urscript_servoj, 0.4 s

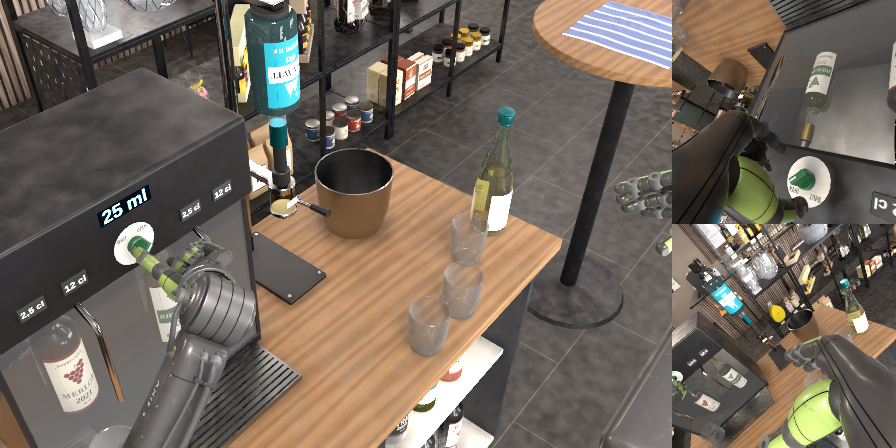R joints 95 40 -26 114 -87 89 -72, 364 -74 1407, -3 91 -41, 99 -2 -11, 96, tips 15 -12 123, 21 106 124, 4 106 125, -13 107 122, -28 104 102. L joints 64 86 -21 116 63 -83 -91, 447 515 1304, 71 71 -1, -48 48 73, 35, tips 15 -12 124, 15 -80 125, 7 -43 70, -10 -41 62, -21 -39 56. Torso joints 441. Camera -252 332 1944, 76 -5 -65, -7 -100 0
servoj([1.6627, 0.6967, -0.4537, 1.9981, -1.5248, 1.5557, -1.2611]) # right
rq_move(0) # right
set_thumb([0.015, -0.012, 0.123]) # right
set_index([0.021, 0.106, 0.124]) # right
set_middle([0.004, 0.106, 0.125]) # right
set_ring([-0.013, 0.107, 0.122]) # right
set_little([-0.028, 0.104, 0.102]) # right
servoj([1.1244, 1.4956, -0.3623, 2.0221, 1.1072, -1.4511, -1.5952]) # left
rq_move(163) # left
set_thumb([0.015, -0.012, 0.124]) # left
set_index([0.015, -0.080, 0.125]) # left
set_middle([0.007, -0.043, 0.070]) # left
set_ring([-0.010, -0.041, 0.062]) # left
set_little([-0.021, -0.039, 0.056]) # left
set_torso([0.441])

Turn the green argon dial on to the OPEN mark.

servoj([1.6617, 0.6963, -0.4546, 1.9967, -1.5260, 1.5552, -1.2625]) # right
servoj([1.1493, 1.5543, -0.3206, 2.2091, 1.1800, -1.5466, -1.4528]) # left
rq_move(166) # left
set_thumb([0.015, -0.013, 0.124]) # left
set_index([0.015, -0.081, 0.125]) # left
set_middle([0.007, -0.044, 0.074]) # left
set_ring([-0.010, -0.041, 0.065]) # left
set_little([-0.021, -0.039, 0.059]) # left
